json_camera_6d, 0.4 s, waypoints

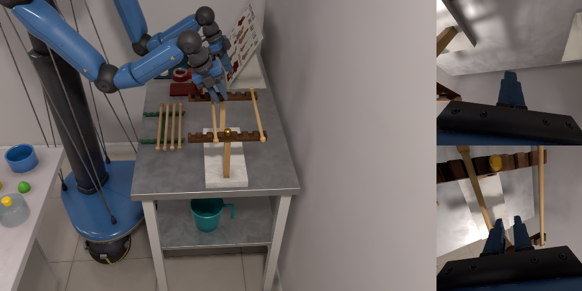R 8 -164 1252, 42 66 62, 90 -35 -24, 20. L 43 -318 1513, 42 77 48, 36 -62 69, 0. Base. Camera 989, 1 -74 -67
{"right": {"position": [0.008, -0.164, 1.252], "rotation": [-0.062, -0.667, 0.742, 0.904, -0.353, -0.241], "gripper": 0.020}, "left": {"position": [0.043, -0.318, 1.513], "rotation": [-0.833, 0.117, 0.541, 0.363, -0.623, 0.693], "gripper": 0.000}, "base": [0.000, 0.000, 0.000]}

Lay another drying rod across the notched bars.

{"right": {"position": [-0.087, -0.154, 1.285], "rotation": [-0.062, -0.669, 0.740, 0.918, -0.330, -0.221], "gripper": 0.020}, "left": {"position": [0.043, -0.318, 1.513], "rotation": [-0.833, 0.117, 0.541, 0.363, -0.623, 0.693], "gripper": 0.000}, "base": [0.000, 0.000, 0.000]}
